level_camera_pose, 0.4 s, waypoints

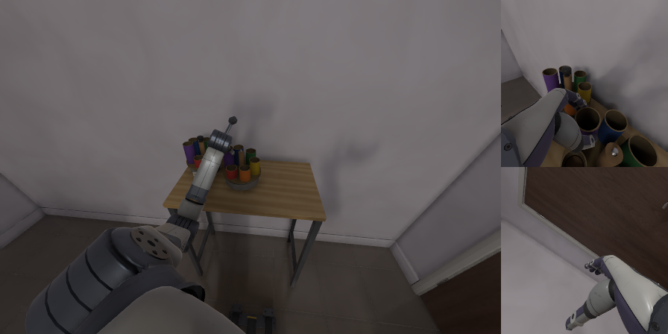R 502 176 123, 22 -10 97, 97 -5 -22, 96, tips 15 -12 123, 21 106 124, 4 106 125, -13 107 122, -28 104 102. L -111 422 689, 37 77 51, 81 0 -59, 45, tips 15 -15 124, 24 -75 125, 7 -75 125, -10 -43 56, -22 -42 50. Head 41 37. Camera 588, 0 60 80, 100 0 0
R625544281522490597597495478096t500500500i500500500m500500500r500500500l500500500 L472605422537577551581500441045t500500500i500500500m500500500r500500500l500500500 E500500

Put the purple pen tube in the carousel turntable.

R625544281522489597597495478096 L472608422537577551581500441030t501485498i499507499m500507498r500501501
